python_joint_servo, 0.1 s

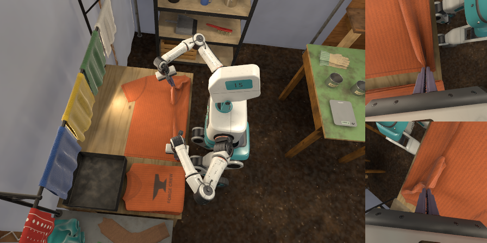R joints 121 44 -112 96 -59 105 -63, 393 -265 891, -31 -11 -95, 88 34 -33, 3. L joints 137 65 -123 134 -67 86 -27, 305 256 848, -3 0 -100, -100 -1 3, 3. Torso joints 198. Base. Camera 306 747 2304, -1 -46 -89, -99 -9 6
right.servo_j([2.117, 0.771, -1.963, 1.681, -1.036, 1.831, -1.092])
right.gripper.move(0.003)
left.servo_j([2.395, 1.126, -2.144, 2.333, -1.171, 1.501, -0.473])
left.gripper.move(0.003)
torso.move(0.198)
base.move(0.000, 0.000, 0.000)

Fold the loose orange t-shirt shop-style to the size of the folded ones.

right.servo_j([2.136, 0.824, -1.945, 1.750, -1.072, 1.783, -1.089])
right.gripper.move(0.006)
left.servo_j([2.396, 1.129, -2.145, 2.343, -1.185, 1.499, -0.465])
left.gripper.move(0.002)
